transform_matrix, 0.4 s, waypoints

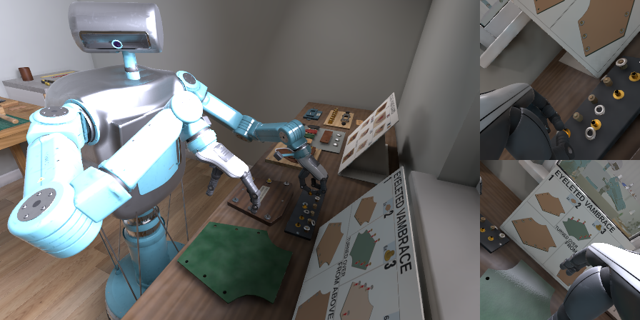R 499 -144 203, 1 0 -100, 100 0 1, 96, tips 15 -12 123, 21 106 124, 4 106 125. L 636 184 43, 0 0 -100, -99 16 0, 0, tips 18 -36 106, 19 -54 108, 7 -43 68. Base. Camera 719 -563 569, -37 79 -49, 90 44 1
right matrix: -0.005 1.000 0.006 0.499 1.000 0.005 -0.002 -0.144 -0.002 0.006 -1.000 0.203; gripper: 0.096; thumb: 0.015 -0.012 0.123; index: 0.021 0.106 0.124; middle: 0.004 0.106 0.125
left matrix: -0.156 -0.988 0.003 0.636 -0.988 0.156 0.003 0.184 -0.003 -0.002 -1.000 0.043; gripper: 0.000; thumb: 0.018 -0.036 0.106; index: 0.019 -0.054 0.108; middle: 0.007 -0.043 0.068
base: 0.000 0.000 0.000

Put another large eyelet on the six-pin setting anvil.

right matrix: 0.004 1.000 0.006 0.499 1.000 -0.004 0.004 -0.143 0.004 0.006 -1.000 0.203
left matrix: -0.428 -0.904 0.000 0.582 -0.904 0.428 0.000 0.213 0.000 0.000 -1.000 0.042; thumb: 0.019 -0.039 0.105; index: 0.019 -0.051 0.107; middle: 0.007 -0.044 0.067
